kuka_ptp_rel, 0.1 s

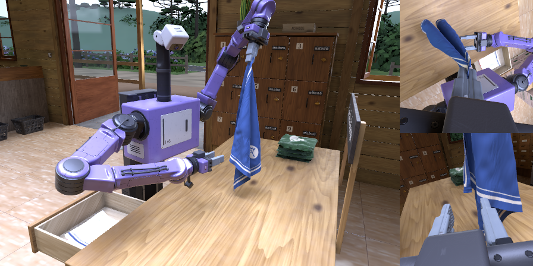R joints 56 70 99 140 5 -14 -114, 345 0 995, 15 99 -1, 99 -15 0, 42. L joints 164 21 51 61 43 -139 74, 400 120 1377, 0 -37 -93, -34 -87 35, 2. Torso joints 694. Base. Camera 935 -878 1414, -58 76 -29, 79 62 2

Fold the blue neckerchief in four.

R: PTP_REL {A1 -4.42, A2 -2.72, A3 2.65, A4 -0.27, A5 -0.20, A6 1.95, A7 -3.31}
L: GRIP(0.1)
